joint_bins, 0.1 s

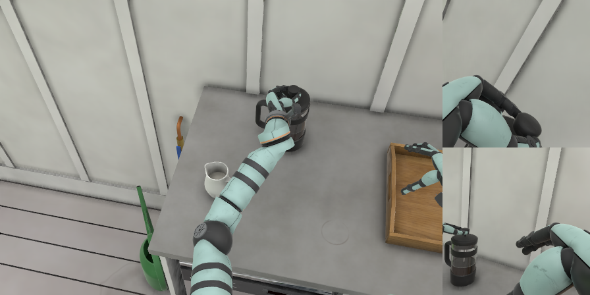R joints -37 145 59 106 -110 18 -83, 547 -85 302, 25 67 -70, 95 -2 31, 81, tips 13 -10 103, 18 89 104, 3 90 105. L joints 74 31 -29 58 17 -49 142, 816 195 214, 82 -53 -23, -54 -84 0, 16, tips 14 -18 105, 13 -56 106, 6 -37 54. Torso joints 232. Camera -116 155 1160, 59 16 -79, 22 -97 -3

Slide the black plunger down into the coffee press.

128 128 128 128 128 128 128 255 128 128 128 128 128 128 128 128 128 128 128 128 128 128 128 128 3 128 128 128 128 128 128 128 128 128 128
